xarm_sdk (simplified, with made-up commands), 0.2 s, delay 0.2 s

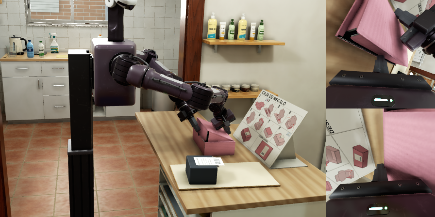R 629 -3 950, 50 32 -81, -86 4 -51, 0. L 467 12 968, 42 -50 -76, 30 -71 64, 0. Base. Camera -118 -1624 1583, 23 93 -29, 97 -23 4
right.set_servo_cartesian([628.5, -3.2, 950.4, -147.5, 16.9, -81.9])
right.set_gripper_position(0)
left.set_servo_cartesian([466.6, 11.8, 968.0, 139.8, -8.6, 30.4])
left.set_gripper_position(0)
base.move(0.0, 0.0, 0.0)

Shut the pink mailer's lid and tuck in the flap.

right.set_servo_cartesian([626.9, -4.3, 947.3, -144.6, 16.3, -81.2])
left.set_servo_cartesian([468.6, 11.8, 963.9, 139.7, -8.9, 30.7])
